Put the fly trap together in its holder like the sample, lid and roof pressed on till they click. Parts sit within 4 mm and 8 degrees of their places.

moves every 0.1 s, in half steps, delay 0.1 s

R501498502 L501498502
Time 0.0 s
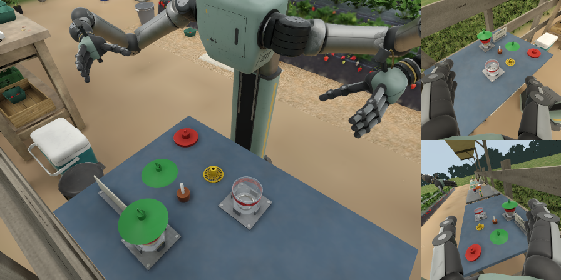C547 R417606434558507419419514443126t500425645i523574647m500574647r477574647e405644546 L578607373416550479487518597126t500576645i523426647m500426647r477426647e653604457

R501494502 L501494502
R500484504e500486500 L500484504e500486500
R500470504e501470502 L500470504e500470500
R502456504e500458500 L502456504e500458500
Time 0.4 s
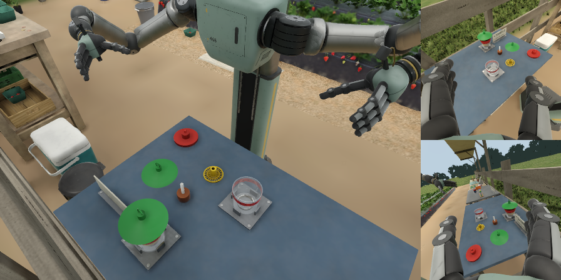C547 R417603434558507419419514443126t500425645i523574647m500574647r477574647e404643546 L578604373416550479487518597126t500576645i523426647m500426647r477426647e653602457

R502448504e498454496 L501448502e500454496
R501450502e498454496 L499448503e500454496
R499454503e499456498 L499454503e499456498
R499456503e500458500 L501458502e500458500
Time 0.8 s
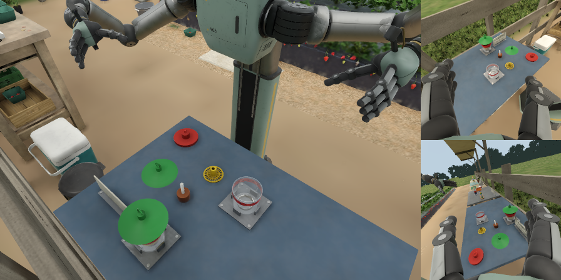C547 R417593434558507419419514443126t500425645i523574647m500574647r477574647e404633546 L578593373416550479487518597126t500576645i523426647m500426647r477426647e653593456

R502456504e500458500 L502456504e500458500
R502456504e500458500 L502454504e500458500
R499458503e500458500 L499458503e500460500
R499458503e500458500 L499460503e500460500
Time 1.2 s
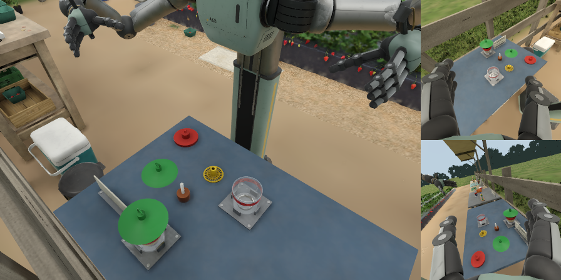C547 R417583434558507419419514443126t500425645i523574647m500574647r477574647e404624546 L578584373416550479487518597126t500576645i523426647m500426647r477426647e653583457

R501458502e500460500 L501458502e500460500
R502462504e501462502 L502460504e500462500
R502474504e505468504 L500472504e499468503
hold
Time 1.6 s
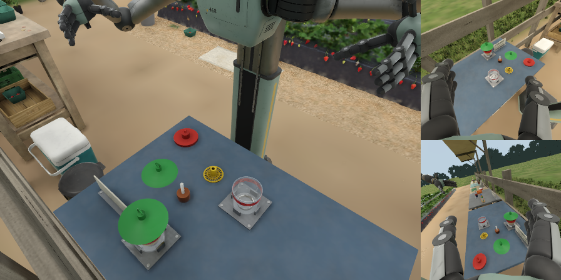C547 R417575434558507419419514443126t500425645i523574647m500574647r477574647e404615546 L578576373416550479487518597126t500576645i523426647m500426647r477426647e653574457

hold
L501498502
R499496503
hold
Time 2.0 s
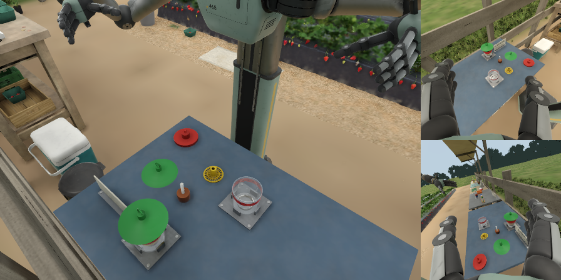C547 R417575434558507419419514443126t500425645i523574647m500574647r477574647e405613546 L578575373416550479487518597126t500576645i523426647m500426647r477426647e653572457

hold
Li500495498r500495498
Li500487494r500487494
Li500481490r500481490
Li500484491r500484491
Li500487491r500487491
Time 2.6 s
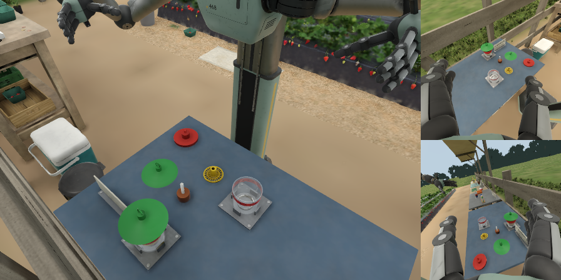C547 R417575434558507419419514443126t500425645i523574647m500574647r477574647e405613546 L578575373416550479487518597126t500576645i523415642m500426647r477415642e653572457

Li500488491r500488491
hold
hold
R497498504 L476506501471516488500t500498500m500502500
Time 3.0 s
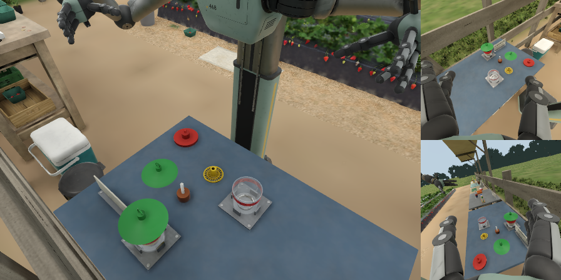C547 R417575434558507419419514443126t500425645i523574647m500574647r477574647e405613546 L578575373416550479487518597126t500576645i523399631m500426647r477399631e653572457

R495498507500502500500 L452512498442534476500t500495500m500505500
R491498509 L437518497427544468500t500492500m500508500
R489498510500502500500 L433524497421550465500t500490500m500510500
R489498510500504500500 L427530498419556461500t500489500m500511500
